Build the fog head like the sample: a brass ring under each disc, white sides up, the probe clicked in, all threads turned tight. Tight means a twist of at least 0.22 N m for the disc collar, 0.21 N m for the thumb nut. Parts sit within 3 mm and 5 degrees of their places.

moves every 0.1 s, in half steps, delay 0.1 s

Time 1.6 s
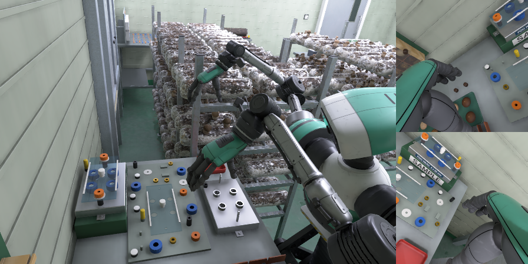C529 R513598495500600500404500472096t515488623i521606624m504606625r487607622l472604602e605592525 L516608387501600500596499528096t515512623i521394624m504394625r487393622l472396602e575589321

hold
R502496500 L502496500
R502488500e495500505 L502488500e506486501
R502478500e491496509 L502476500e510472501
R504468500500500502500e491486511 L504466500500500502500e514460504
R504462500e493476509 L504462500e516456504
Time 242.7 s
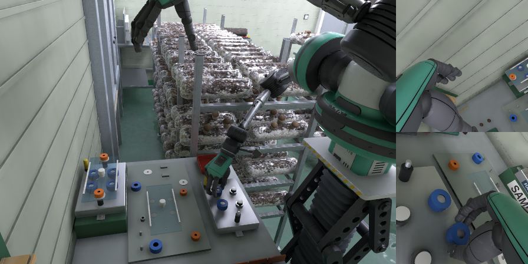C529 R528666442500600501443501418037t516520625i524572625m506572625r490543556l478542551e581583527 L485529396501600500597499522096t515512623i521394624m504394625r487393622l472396602e567511345

R500500502500420500500r500499501l500500501e437466490
R500500502500420500500t500500499i500501500m500501500r500498504l500498504
R502500500498412500500t500501500m500501500l501497504
R502500498498398500500t500502500i499501500r500499507l500499503
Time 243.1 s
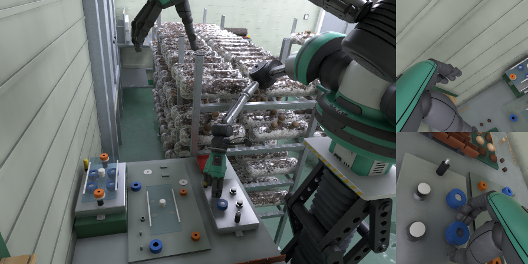C529 R528666443500600501496501400042t515517624i524574625m506574625r490541558l478541553e571581524 L485529396501600500597499522096t515512623i521394624m504394625r487393622l472396602e567511345

R500498496498386500500l500500502
R500498496500382500500l500500502
R502498498502382500500r500500502
R502500500502382500500r500500502l501500502e437516424
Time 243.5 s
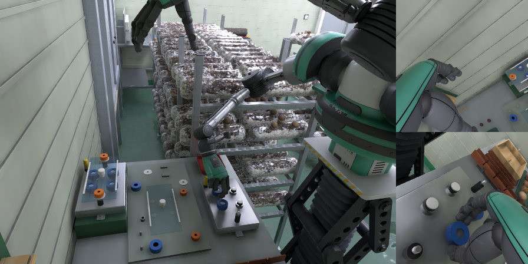C529 R528666442499600499569500428041t515518624i523575625m506575625r490541564l478540556e561588511 L485529396501600500597499522096t515512623i521394624m504394625r487393622l472396602e567511345

R500500500502382500500
R500498502502382500500l500500502
R500498500504404500500
R500498500504448500500
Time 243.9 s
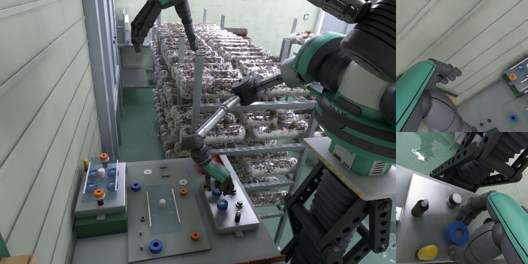C529 R528666442500600498600500502041t515519624i523575625m506575625r490541566l478540558e551589498 L485529396501600500597499522096t515512623i521394624m504394625r487393622l472396602e567511345

hold
Rl501499501
hold
hold
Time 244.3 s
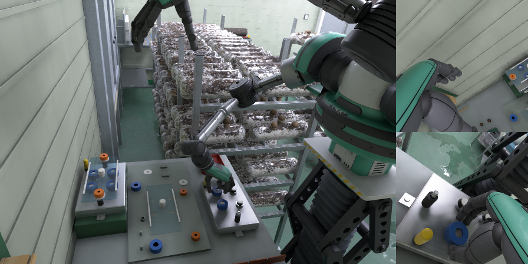C529 R528665442500600500599500515041t515519624i523575625m506575625r490541566l479539560e550589496 L485529396501600500597499522096t515512623i521394624m504394625r487393622l472396602e567511345

R500502500t500502500i500498500m500498500
Rt500508500i500495500m500495500
R500500500500502500500t500510500m500495500
R500500500500504500500t500501500i500495500m500495500
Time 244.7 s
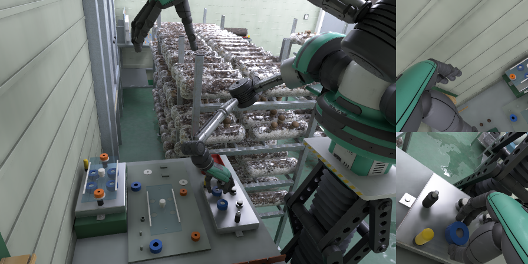C529 R528666442500600500599500515034t515522625i523571625m506571625r490541566l479539560e550589496 L485529396501600500597499522096t515512623i521394624m504394625r487393622l472396602e567511345

Rt500498500i501500500m500495500
R502500500500510500500t500504499i500499499m500499499
R502500500500548500500t501511498i500497499m500498499r500500499l500501499
R500500500500590500500t501514497i499495499m500497498r500500497l501500497
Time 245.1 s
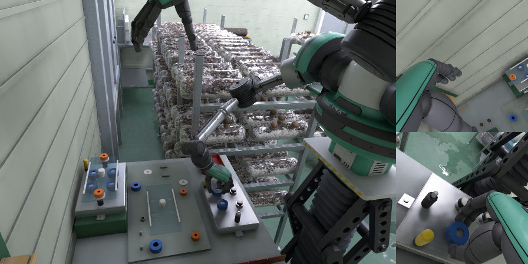C529 R528666442500600500600500508033t515522624i524570625m506569625r490541566l479539560e551590498 L485529396501600500597499522096t515512623i521394624m504394625r487393622l472396602e567511345

R500500502500610500500t502511498i499496500m500498499l501500497e544492568
R502500500498616500500t503512498m500497499r500500497l501500497
R504498500498616500500t503513498i499495499m500496499r500500497l500500497
R504500500498616498500t503514497i499494499m500495499
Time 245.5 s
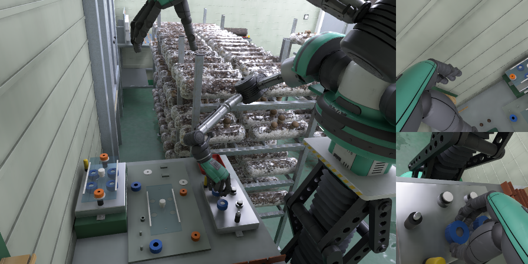C529 R528666442499600501576501436031t514524624i524570625m506569625r490541562l479539556e561587513 L485529396501600500597499522096t515512623i521394624m504394625r487393622l472396602e567511345

R502500500498616498500t504515497i499493499r500500497l500500498e556464569
R502500500500616500500l500501498
R504500500500604500500m500495498r500501497l500501498
R504500499498588500500i499493498l500501498e538478533
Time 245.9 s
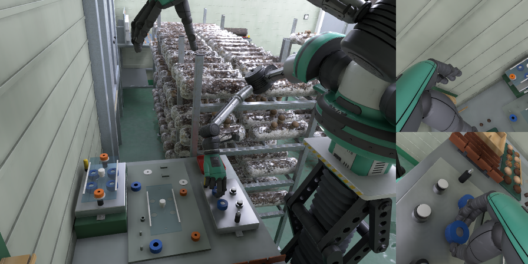C529 R528666443500600502505502400030t514524624i524570626m506569625r490540559l479540553e572580525 L485529396501600500597499522096t515512623i521394624m504394625r487393622l472396602e567511345

R504500499498580500500e546502522
R504498497498580500500r499501498l500501499e561528512
R504498497498580500500e570546501
R502498496500584500500
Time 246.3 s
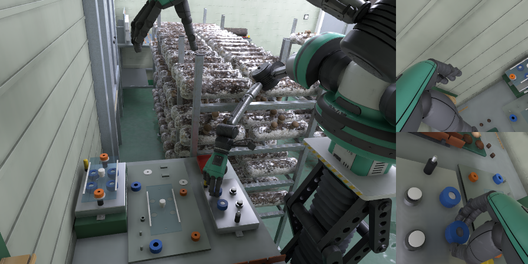C529 R528666443501600501450501413030t514524624i523570625m506569625r490542557l478541552e583584527 L485529396501600500597499522096t515512623i521394624m504394625r487393622l472396602e567511345

R500498496500598500500
R500498498500610500500
R498496500500618502500t506515497r500501499
R498496500502606502500
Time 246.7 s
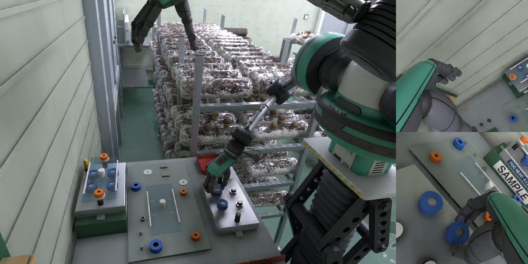C529 R528666443501600499403501477031t514524624i523570625m506569625r490542556l478541551e602602516 L486529397501600500597499522096t515512623i521394624m504394625r487393622l472396602e567511345

R498496498502564502500
R498496498
hold
hold
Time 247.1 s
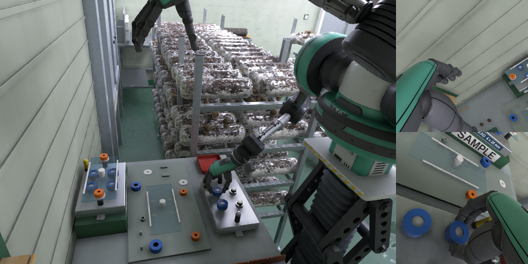C529 R528666443500600500400500504031t515524625i523570625m506569625r490543556l478541551e607609508 L486529396501600500597499522096t515512623i521394624m504394625r487393622l472396602e567511345

R498498498500454500500t502510498i500495499m500497499
R499498496500408500500t500502500i500499500m500499500
R501498494500384502500t499499500i500501500m500501500
R503498494498384500500t500499500i500501500m500502500
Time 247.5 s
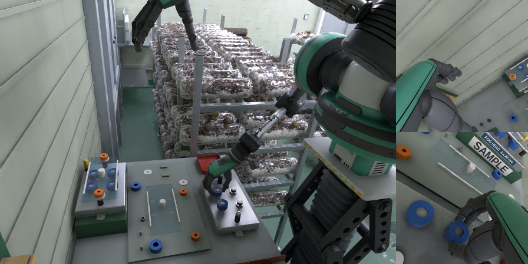C529 R528666442500600501412501453033t515522625i524571625m506570625r490543556l478541551e597597521 L486529396501600500597499522096t515512623i521394624m504394625r487393622l472396602e567511345

R502500498498398500500t500499500i500502500m500502500
R500498502498412500500t500498500i500503500m500502500
R500498502500418500500t500497500i500503500m500503500e423442504
R500498502500420500500m500502500e433462492
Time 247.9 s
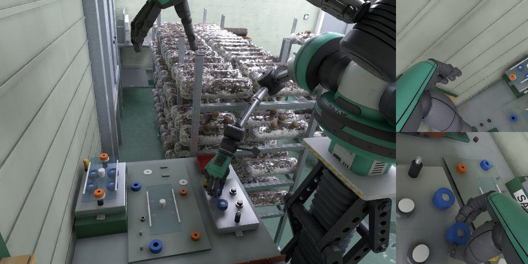C529 R528666442500600501460501408038t515520625i524573625m506573625r490543556l478541551e578581527 L485529396501600500597499522096t515512623i521394624m504394625r487393622l472396602e567511345

R498500502500420500500r500498502l500499502
R500502498498414500500m500501500r500498506l500499503
R502500496498400500500r500500505
R502498496498388500500r500500503l501499505
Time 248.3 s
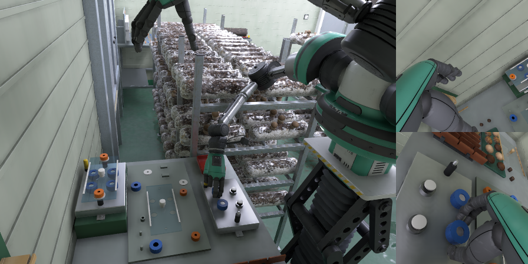C529 R528667443499600501512501401041t516519625i524574625m506574625r490541560l478540553e569583522 L485529396501600500597499522096t515512623i521394624m504394625r487393622l472396602e567511345

R502496496500382500500r500500502
R502498496500382500500r500500502l501499504e435526425
R502498498502382500500r500500502
R500500500502382500500r500500502l500500502
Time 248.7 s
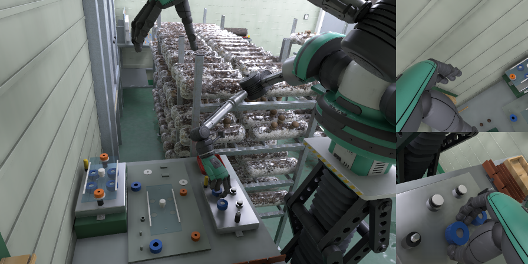C529 R528666442499600499581500441041t516518625i524574625m506574625r490541563l479539558e557588508 L485529396501600500597499522096t515512623i521394624m504394625r487393622l472396602e567511345

R502498500502382500500r500500502
R500498500504400500500
R500498500504442500500r500499501
Rr500499501
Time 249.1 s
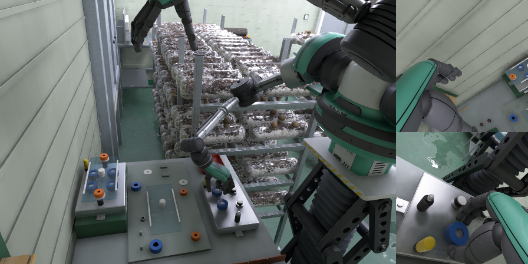C529 R528666442500600499599500512041t516518625i524574625m506574625r490541565l478539560e550589497 L485529396501600500597499522096t515512623i521394624m504394625r487393622l472396602e567511345

hold
hold
hold
Rt499503499i500499500m500499500
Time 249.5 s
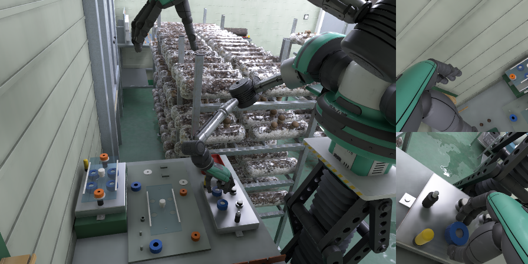C529 R528666443500600500599500515041t516518625i524574625m506574625r490540566l478539560e550589496 L485529396501600500597499522096t515512623i521394624m504394625r487393622l472396602e567511345

R500502500500502500500t499507499i500495500m500496500
hold
R502500500500502500500t500499500i500495500m500496500
R502500500500502500500i500495500m500496500
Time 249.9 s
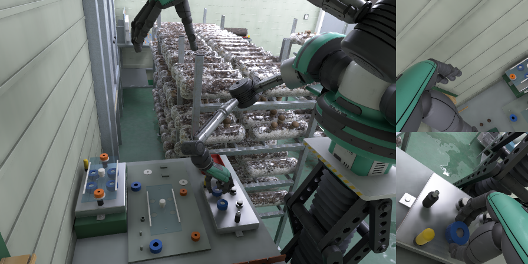C529 R528666442500600500599500514034t515522624i524570625m506571625r490540566l478539560e550589496 L485529396501600500597499522096t515512623i521394624m504394625r487393622l472396602e567511345

R502500500500510500500i500501500m500496500
R500500500500548500500m500498500
R500500498500590500500t501506499i500497499e530496550
R500500500500612500500t501511499i499493499m500497499r500500497l501500497
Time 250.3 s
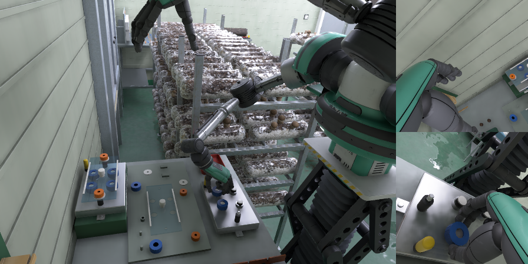C529 R528666442500600500596500471033t514520624i524569625m506569625r490540566l478539560e553590501 L485529396501600500597499522096t515512623i521394624m504394625r487393622l472396602e567511345

R500500502500616500500t502516497i499491498m500495498
R500500502498616500500m500494498r500500497
R502500500498616500500t503515497i499492498m500493498r500500497l501501497
R502498500498616498500e556462569
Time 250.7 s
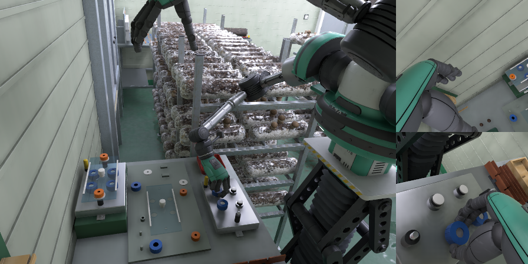C529 R528666442500600501544501410031t513522624i524568625m507568625r490540561l479540556e565587516 L485529396501600500597499522096t515512623i521394624m504394625r487393622l472396602e567511345

R502500502498614498500t504514497r500500497
R502500502500602500500r500501497l500500498
R504500502500590500500e538478533
R504500500498582500500i499491498r500501497l500500498e546502522
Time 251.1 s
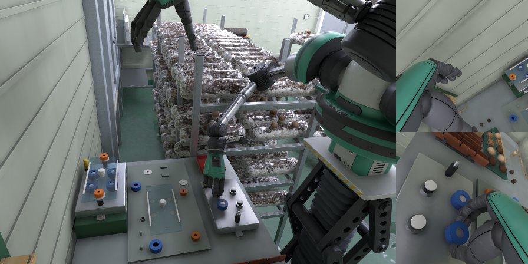C529 R528666442500600501475501403031t514523624i524568625m507568625r490541558l479540553e573580526 L485529396501600500597499522096t515512623i521394624m504394625r487393622l472396602e567511345

R504498499498578500500e561526514
R504498499498578500500e570544503
R504498499500584500500t504514497r500501499l500501499
R502498496500598500500
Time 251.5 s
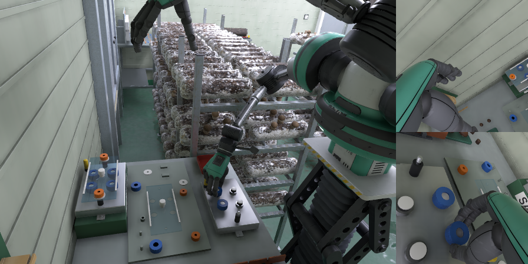C529 R528667443501600500432501426031t513522624i524568625m507568625r490541557l479540552e586587527 L485529397501600500597499522096t515512623i521394624m504394625r487393622l472396602e567511345

R500498498500610500500
R500496500500618500500t505515497r499501499l500501499
R502496500502606500500
R502496500502564502500
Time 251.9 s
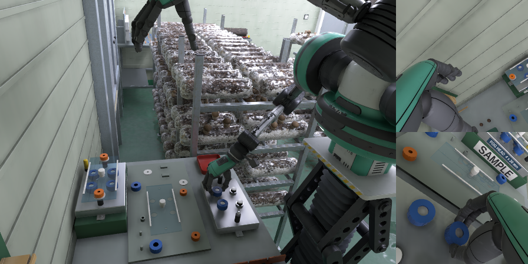C529 R528666443501600499400501494031t514522624i524568625m507568625r490542556l478542551e606607511 L486529396501600500597499522096t515512623i521394624m504394625r487393622l472396602e567511345

hold
hold
hold
R500498496500454500500t502510499i499494499m499496499
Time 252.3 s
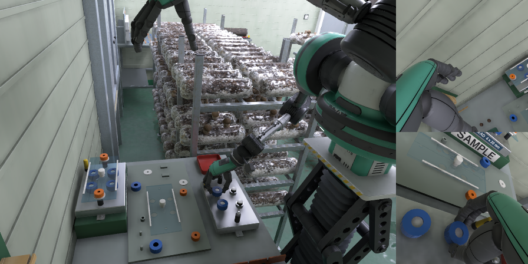C529 R528667443500600500400500502031t515522624i524568625m507568625r490542556l478542551e608609508 L485529397501600500597499522096t515512623i521394624m504394625r487393622l472396602e567511345

R501498494500408500500t500502500i500499500m500499500
R503498494500384500500t500499500i500501500m500501500
R504500497500386500500t500499500i500501500m501502500
R502500500500398500500t500498500i500502500m501502500
